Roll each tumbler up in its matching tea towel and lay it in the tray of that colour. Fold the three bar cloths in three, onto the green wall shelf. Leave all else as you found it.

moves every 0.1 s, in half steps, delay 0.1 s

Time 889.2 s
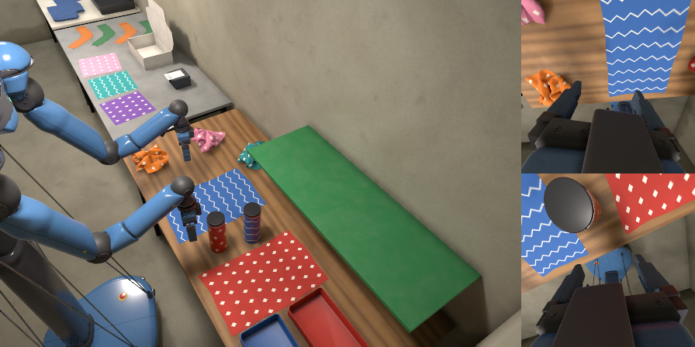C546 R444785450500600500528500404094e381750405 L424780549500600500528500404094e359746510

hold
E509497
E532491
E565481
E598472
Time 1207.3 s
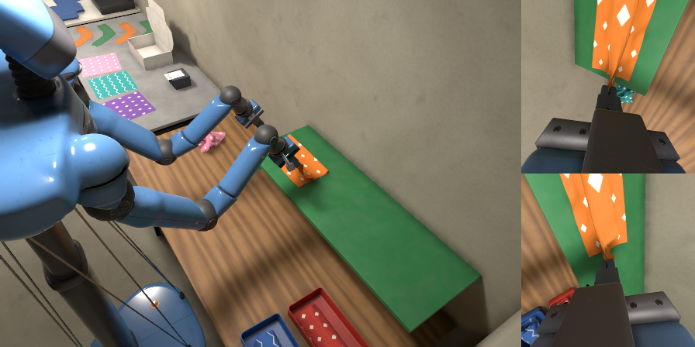C546 R540736490550581531568441543001e462732425 L509732537550581531432559457003e419732496

R492478497503500495500 L493478496503500495500
R493480496503500495500 L495480497503500495500
R495484497502500497500 L497486498502500497500
R497490498502500497500 L497490498
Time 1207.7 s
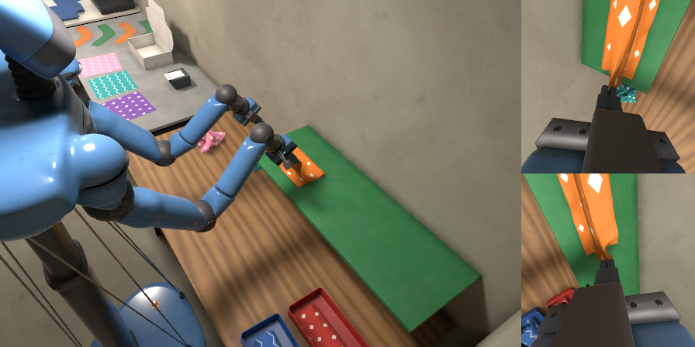C546 R538732489553578533566437541001e461733424 L508727536554577533434563459003e418733496

L498494499501500498500
R500498500
hold
hold
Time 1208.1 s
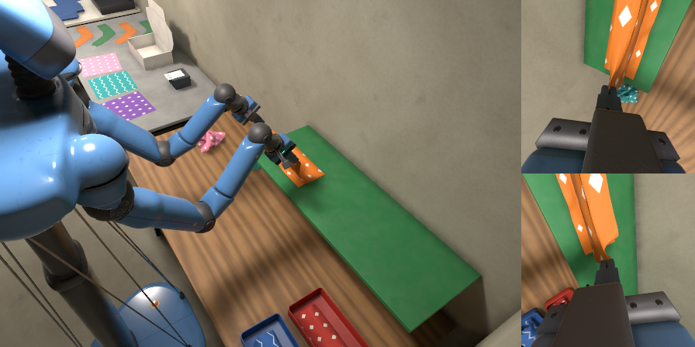C546 R538730489555576534565436541001e460734424 L507726536555576534435564459003e418733496

hold
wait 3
R498504499499500502500 L498506499499500502500
R498512499498500503500 L498514499498500503500
R498518499497500505500 L498522499496500507500
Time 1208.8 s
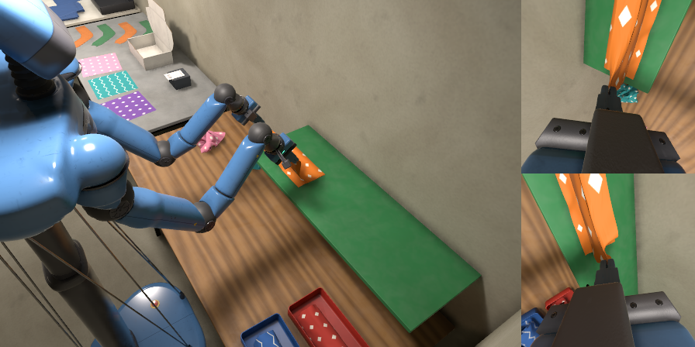C546 R538731489554577534565436541001e460734424 L507726536554577534435564459003e418733496

R498522499496500507500 L500526500495500508500
R500524500496500507500 L502528501496500507500
R502524501496500507500 L505526503497500505500
R505522503497500505500 L510522506497500505500
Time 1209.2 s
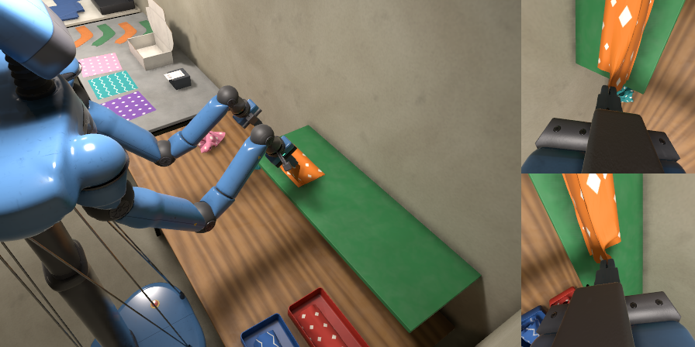C546 R538735489551580532568440543001e461734424 L507732536550581531432559457003e418733496

R508518505498500503500 L515518510498500503500
R512518507498500503500 L517518511498500503500
R514516508498500503500 L520516513498500503500
R517514511498500503500 L524514515498500503500
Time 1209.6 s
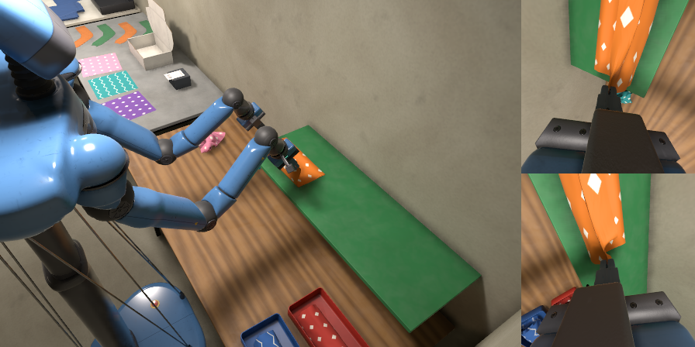C546 R540740490548582530570443544001e462733425 L510737538548583530430556456003e419731497

R519514512498500503500 L524514515
R520514513 L525514516499500502500
R521512511499500502500 L524514515498500503500
R521510511498500503500 L524514515
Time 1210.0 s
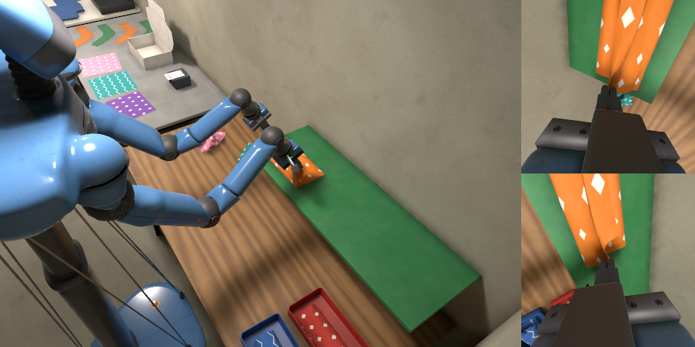C546 R544743492546584529571445545001e464730426 L516740541546584529429554455003e423727499

R520512513 L524516515499500502500
R519516512499500502500 L522518514
R519516512 L522518514
R518516513499500502500 L520520513
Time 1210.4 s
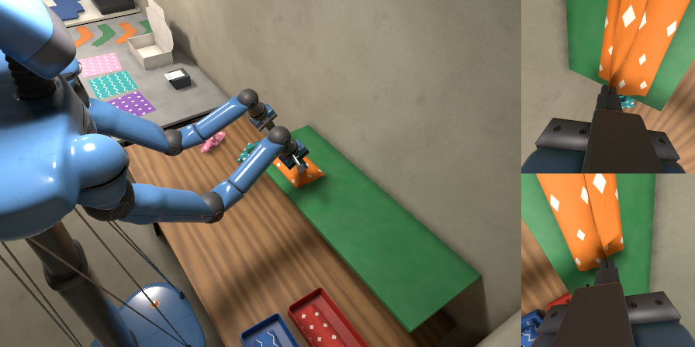C546 R549747495545585528572447545001e468726428 L521744545544585528428552455003e426723501

R518516513 L520520513499500502500
R517518511 L520522513
R517518511 L520520513
R515518510499500502500 L517522511
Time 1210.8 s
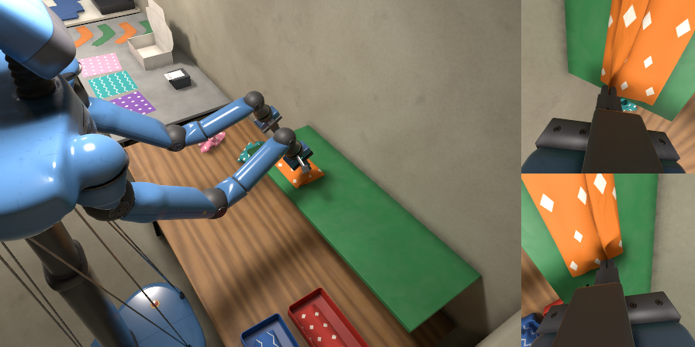C546 R553751498544585527572448546001e470723430 L526749548544586527427552455003e429719503

R514518508 L515520510
R514516508 L515520510
R514518508 L515520510
R514518508 L514520508
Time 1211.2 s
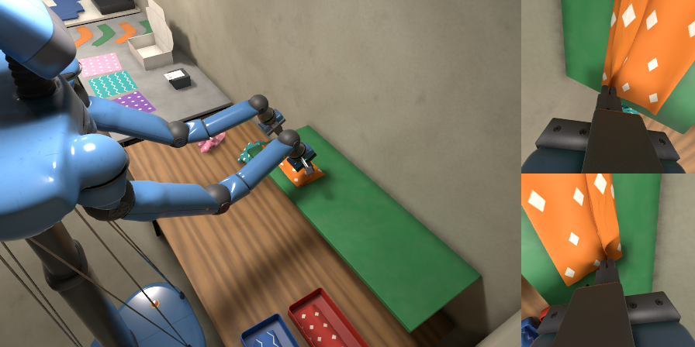C546 R556755500543586527573449546001e472720432 L530754550544586527427552455003e431716504

R512518507 L512520507
R508516505 L509518508
R507514504 L506518506
R505510503 L505512503
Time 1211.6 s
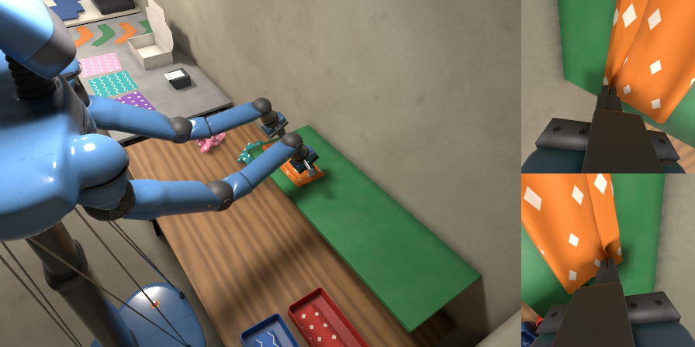C546 R559759502543586527573449546001e474717433 L533759552544586527427552455003e433712505

R503506502 L503508499
R501504498 L500504500
hold
hold
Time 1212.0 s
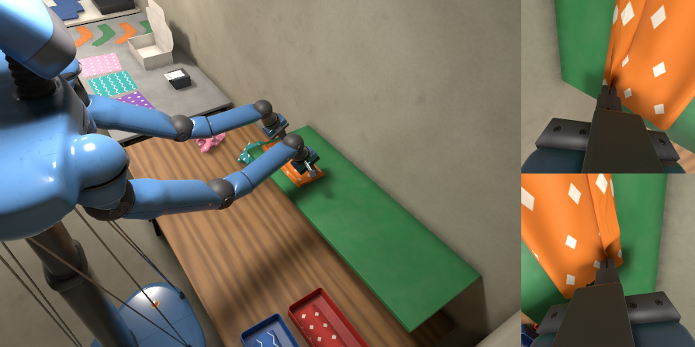C546 R560761502544586527573449546001e475716433 L534761553544586527427552455003e434711506

hold
hold
R502496504500500500513 L503498502500500500511
R507494504500500500525 L507494504500500500523
R508492505 L508492505
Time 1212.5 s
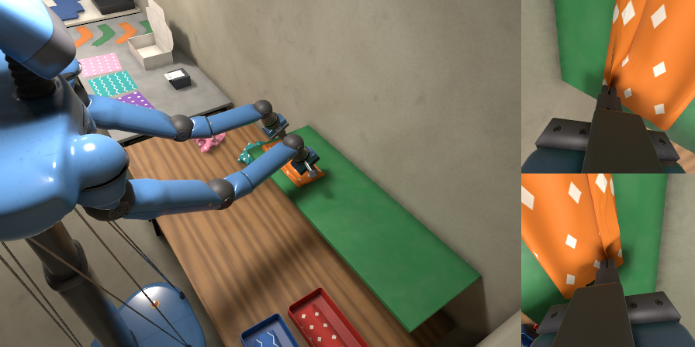C546 R560761503544586527573449546001e475716434 L534761553544586527427552455003e434710506

R508492505500500500535 L508492505500500500531
R508492505 L508492505
R507494504 L507492504
R502488501 L502488501
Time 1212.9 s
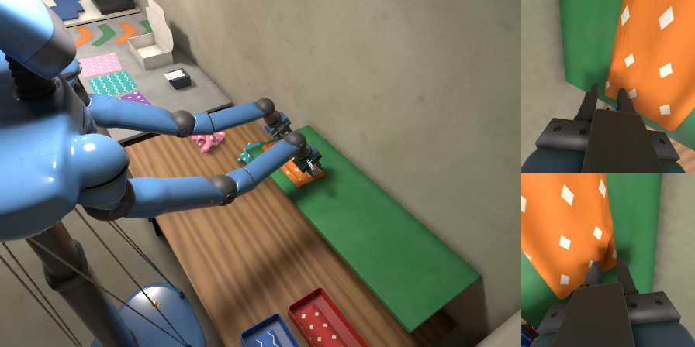C546 R562759504544586527573449546036e477712435 L536759554544586527427552455037e437706507

R494482494 L495482497
R489476491 L485474493
R487472487 L481470493
R483470485 L476466492
